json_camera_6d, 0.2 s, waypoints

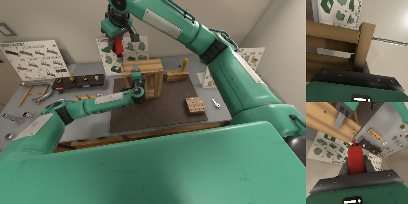R -173 -267 465, -42 17 89, -59 70 -41, 42. L -102 -207 628, -14 -84 52, 0 -52 -85, 18. Base. Head -9 58. Camera 702, 0 -52 -85
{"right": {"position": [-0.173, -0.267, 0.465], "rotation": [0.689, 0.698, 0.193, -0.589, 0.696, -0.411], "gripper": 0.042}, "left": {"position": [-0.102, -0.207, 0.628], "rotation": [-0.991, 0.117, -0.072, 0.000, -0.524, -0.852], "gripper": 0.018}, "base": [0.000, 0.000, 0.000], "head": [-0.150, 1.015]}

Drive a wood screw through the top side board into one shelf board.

{"right": {"position": [-0.175, -0.260, 0.478], "rotation": [0.684, 0.707, 0.179, -0.598, 0.684, -0.419], "gripper": 0.032}, "left": {"position": [-0.102, -0.208, 0.627], "rotation": [-0.991, 0.118, -0.067, -0.003, -0.516, -0.857], "gripper": 0.000}, "base": [0.000, 0.000, -0.001], "head": [-0.149, 1.015]}
